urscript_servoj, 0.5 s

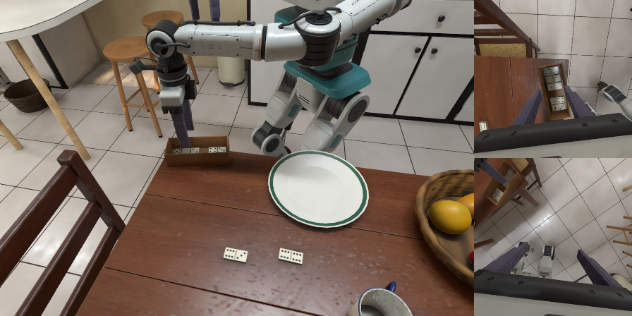R joints 110 41 -85 114 111 -100 76, 375 -147 267, 0 0 -100, 0 -100 0, 128. L joints 83 13 -82 55 81 -91 6, 594 115 92, 0 0 -100, -56 -83 0, 61. Torso joints 316. Camera 760 665 567, -35 -60 -72, -84 54 -4
servoj([1.9184, 0.7084, -1.4852, 1.9828, 1.9406, -1.7444, 1.3189]) # right
rq_move(0) # right
servoj([1.4552, 0.2356, -1.4372, 0.9515, 1.4183, -1.5954, 0.1119]) # left
rq_move(133) # left
set_torso([0.316])

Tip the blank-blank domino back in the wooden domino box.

servoj([1.9177, 0.7092, -1.4849, 1.9832, 1.9407, -1.7440, 1.3186]) # right
servoj([1.4607, 0.1411, -1.4310, 0.8671, 1.4041, -1.5941, 0.1319]) # left
